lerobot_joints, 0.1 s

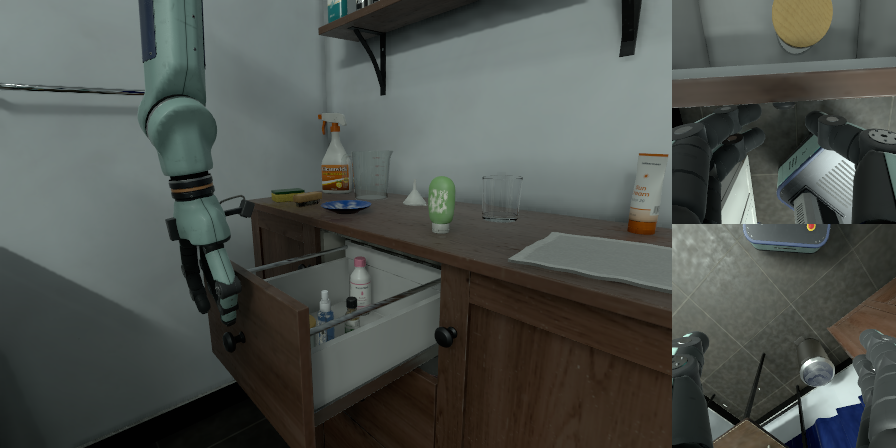R joints -30 33 3 94 -42 77 -68, 532 7 498, 0 0 -100, 0 100 0, 152, tips 0 -92 177, 15 90 178, -15 90 178. L joints 58 31 -15 135 -15 -12 87, 199 567 155, 7 7 -99, 71 -70 0, 44, tips 0 34 177, 15 -33 179, -15 -32 178. Torso joints 523. Camera 462 53 403, -13 97 -22, 99 13 -3
{"right_j1.pos": -29.8, "right_j2.pos": 33.2, "right_j3.pos": 3.1, "right_j4.pos": 94.5, "right_j5.pos": -42.1, "right_j6.pos": 76.6, "right_j7.pos": -68.2, "right_grip.pos": 100, "right_thumb_x.pos": 0.0, "right_thumb_y.pos": -91.8, "right_thumb_z.pos": 176.7, "right_index_x.pos": 15.2, "right_index_y.pos": 90.1, "right_index_z.pos": 178.2, "right_middle_x.pos": -15.2, "right_middle_y.pos": 90.1, "right_middle_z.pos": 178.2, "left_j1.pos": 58.2, "left_j2.pos": 31.2, "left_j3.pos": -14.8, "left_j4.pos": 134.9, "left_j5.pos": -15.1, "left_j6.pos": -11.7, "left_j7.pos": 86.8, "left_grip.pos": 29, "left_thumb_x.pos": 0.0, "left_thumb_y.pos": 33.9, "left_thumb_z.pos": 176.9, "left_index_x.pos": 15.2, "left_index_y.pos": -32.8, "left_index_z.pos": 178.6, "left_middle_x.pos": -15.2, "left_middle_y.pos": -32.4, "left_middle_z.pos": 178.0, "t1.pos": 523.2}

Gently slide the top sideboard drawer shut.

{"right_j1.pos": -29.8, "right_j2.pos": 33.2, "right_j3.pos": 3.1, "right_j4.pos": 94.5, "right_j5.pos": -42.1, "right_j6.pos": 76.6, "right_j7.pos": -68.2, "right_grip.pos": 100, "right_thumb_x.pos": 0.0, "right_thumb_y.pos": -91.7, "right_thumb_z.pos": 176.7, "right_index_x.pos": 15.2, "right_index_y.pos": 90.1, "right_index_z.pos": 178.2, "right_middle_x.pos": -15.2, "right_middle_y.pos": 90.1, "right_middle_z.pos": 178.2, "left_j1.pos": 58.2, "left_j2.pos": 31.4, "left_j3.pos": -13.9, "left_j4.pos": 133.2, "left_j5.pos": -15.2, "left_j6.pos": -10.5, "left_j7.pos": 86.9, "left_grip.pos": 29, "left_thumb_x.pos": 0.0, "left_thumb_y.pos": 33.7, "left_thumb_z.pos": 176.9, "left_index_x.pos": 15.2, "left_index_y.pos": -32.9, "left_index_z.pos": 178.5, "left_middle_x.pos": -15.2, "left_middle_y.pos": -32.0, "left_middle_z.pos": 177.9, "t1.pos": 523.2}
